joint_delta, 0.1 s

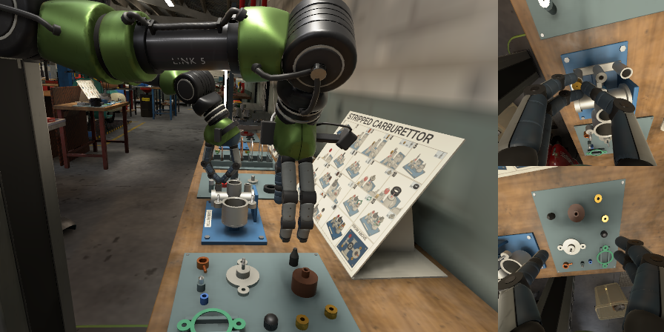R joints 14 4 89 40 -101 81, 481 -248 146, 0 0 -100, 0 -100 0, 99, tips 0 -59 145, 12 57 147, -12 57 147. L joints -30 -17 99 -13 -44 -159, 376 69 86, 0 0 -100, 96 -27 0, 0, tips 0 8 144, 12 -13 147, -12 -3 142. Torso joints 826. Base. Camera 388 -641 331, 8 96 -28, 100 -7 6

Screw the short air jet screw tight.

R500499501500500500501t500500500i500500499m500500499 L502498503505500490500t500499500i500501500m500498500 B500500500
